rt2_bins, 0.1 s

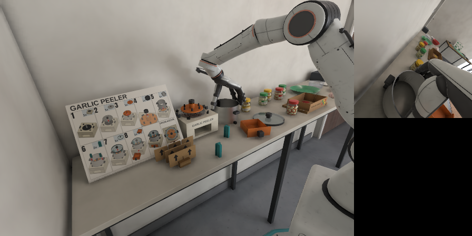R 638 -272 87, 0 0 -100, -32 -95 0, 136, tips 21 -24 172, 30 154 175, 6 151 177, -17 151 172, -40 149 145. Base. Camera 172 574 463, 65 -63 -42, -72 -69 -8

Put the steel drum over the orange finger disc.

0 128 128 129 128 128 128 0 129 124 125 128 128 128 128 127 128 128 128 128 128 128 128 128 128 128
